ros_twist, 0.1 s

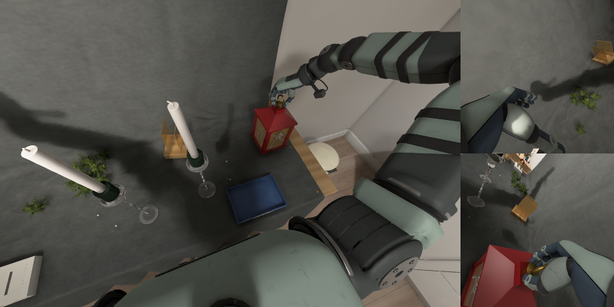R 507 -358 237, -1 0 -100, 63 77 -1, 20, tips 14 23 104, 20 55 105, 5 56 105, -8 35 48. L 418 552 520, 0 0 -100, -98 19 0, 81, tips 13 10 103, 18 -89 104, 3 -90 105, -11 -90 102. Base. Head -20 59. Camera 115 -23 686, 48 -18 -86, -34 -94 0

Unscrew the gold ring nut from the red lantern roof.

right_twist: {linear: {x: -0.001, y: -0.005, z: 0.001}, angular: {x: 0.00, y: 0.00, z: 2.03}}
right_gripper: {position: 0.005}
right_thumb: {thumb_x: 0.000, thumb_y: 0.000, thumb_z: 0.000}
right_index: {index_x: 0.000, index_y: 0.000, index_z: 0.000}
right_middle: {middle_x: 0.000, middle_y: 0.000, middle_z: 0.000}
right_ring: {ring_x: 0.000, ring_y: 0.000, ring_z: 0.000}
left_twist: {linear: {x: 0.004, y: 0.002, z: -0.002}, angular: {x: 0.00, y: 0.00, z: 0.00}}
left_gripper: {position: 0.081}
left_thumb: {thumb_x: 0.000, thumb_y: 0.000, thumb_z: 0.000}
left_index: {index_x: 0.000, index_y: 0.000, index_z: 0.000}
left_middle: {middle_x: 0.000, middle_y: 0.000, middle_z: 0.000}
left_ring: {ring_x: 0.000, ring_y: 0.000, ring_z: 0.000}
cmd_vel: {linear: {x: 0.000, y: 0.000}, angular: {z: 0.00}}
head: {pan: 0.00, tilt: 0.00}
